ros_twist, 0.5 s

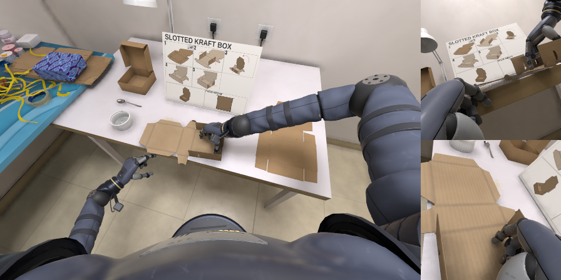R 478 -25 730, -14 20 -97, 81 58 0, 57, tips 15 -3 124, 15 95 126, 7 44 74, -10 40 66, -22 39 59. L 425 227 671, 42 -65 -63, -63 29 -72, 48, tips 15 -3 124, 15 -90 125, 6 -43 74, -10 -40 66, -21 -39 60. Base. Head -5 58. Camera 117 -6 1345, 52 -4 -85, -8 -100 0

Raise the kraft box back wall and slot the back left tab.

right_twist: {linear: {x: -0.001, y: 0.000, z: -0.003}, angular: {x: 0.00, y: -0.01, z: 0.01}}
right_gripper: {position: 0.042}
right_thumb: {thumb_x: 0.002, thumb_y: 0.027, thumb_z: 0.001}
right_index: {index_x: 0.002, index_y: -0.028, index_z: 0.003}
right_middle: {middle_x: 0.000, middle_y: 0.000, middle_z: -0.005}
right_ring: {ring_x: 0.000, ring_y: 0.000, ring_z: -0.005}
right_little: {little_x: 0.001, little_y: 0.000, little_z: -0.005}
left_twist: {linear: {x: 0.001, y: 0.000, z: -0.001}, angular: {x: 0.00, y: 0.00, z: 0.00}}
left_gripper: {position: 0.048}
left_thumb: {thumb_x: 0.000, thumb_y: 0.000, thumb_z: 0.000}
left_index: {index_x: 0.000, index_y: 0.000, index_z: 0.000}
left_middle: {middle_x: 0.000, middle_y: 0.000, middle_z: 0.000}
left_ring: {ring_x: 0.000, ring_y: 0.000, ring_z: 0.000}
left_little: {little_x: 0.000, little_y: 0.000, little_z: 0.000}
cmd_vel: {linear: {x: 0.000, y: 0.000}, angular: {z: 0.000}}
head: {pan: 0.00, tilt: 0.00}
